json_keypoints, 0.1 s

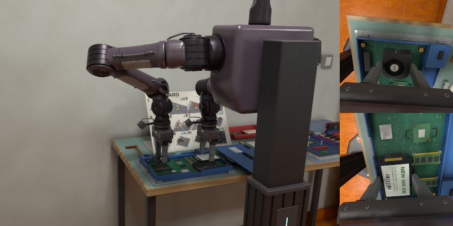R 271 53 66, 0 0 -100, 100 0 0, 69. L 316 237 65, 0 0 -100, 100 0 0, 61. Base. Camera -911 690 570, 90 -36 -24, -36 -93 2
{"right": {"points": [271.1, 53.0, 186.2, 226.5, 52.7, 66.3, 315.4, 53.1, 66.2]}, "left": {"points": [316.0, 237.9, 184.9, 356.1, 237.5, 64.9, 275.5, 237.4, 65.0]}, "base": [0.0, 0.0, 0.000]}

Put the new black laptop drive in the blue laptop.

{"right": {"points": [270.1, 51.3, 186.6, 230.5, 51.0, 66.7, 309.5, 51.4, 66.6]}, "left": {"points": [316.1, 236.3, 185.1, 351.4, 235.9, 65.1, 280.6, 235.9, 65.2]}, "base": [0.0, -0.1, 0.000]}
